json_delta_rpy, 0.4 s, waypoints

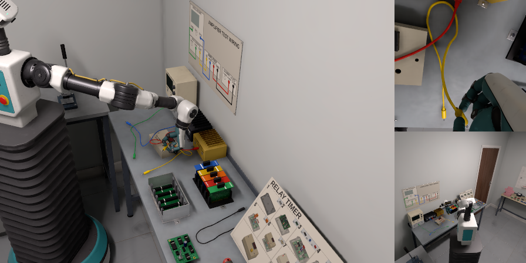R 163 -622 112, -40 75 -52, -3 -58 -81, 1, tips 17 35 106, 18 59 108, 6 44 65, -10 42 58, -22 41 52. Base. Camera -1124 -1164 1207, 78 23 -58, 31 -95 3

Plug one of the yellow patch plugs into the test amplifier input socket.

{"arm": {"position": {"x": 27.3, "y": 16.7, "z": 49.2}, "rotation": {"roll": 14.5, "pitch": -15.4, "yaw": 10.0}, "grip": 0.00, "thumb": {"thumb_x": 0.2, "thumb_y": 2.9, "thumb_z": -1.1}, "index": {"index_x": 0.1, "index_y": -2.6, "index_z": -1.8}, "middle": {"middle_x": 0.0, "middle_y": 0.0, "middle_z": 1.1}, "ring": {"ring_x": 0.0, "ring_y": -0.4, "ring_z": 0.5}, "little": {"little_x": 0.6, "little_y": -0.1, "little_z": 0.5}}, "base": {"forward": -0.1, "left": -0.3, "turn_left": 0.0}}
